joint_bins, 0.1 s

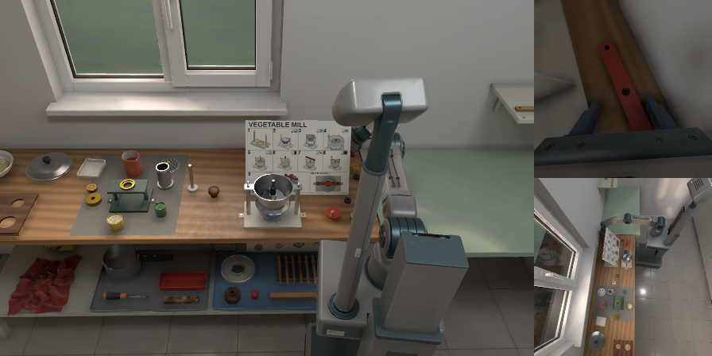R joints -2 80 -4 39 45 62 79, 786 141 20, 9 57 -82, 99 -15 0, 71. Torso joints 498. Base. Camera -811 312 1272, 74 7 -67, 10 -99 1

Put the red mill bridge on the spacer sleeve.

128 128 128 129 128 128 128 164 128 128 128 128
